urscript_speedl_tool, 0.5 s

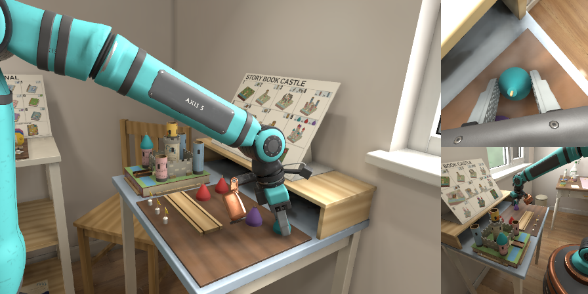R 172 392 650, 31 95 2, 6 0 -100, 43. Camera 415, 1 29 96, 100 -4 0

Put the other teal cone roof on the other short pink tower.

speedl(in_tool([0.019, -0.026, -0.177, 0.00, 0.00, 0.00]), a=5)
rq_move(162)
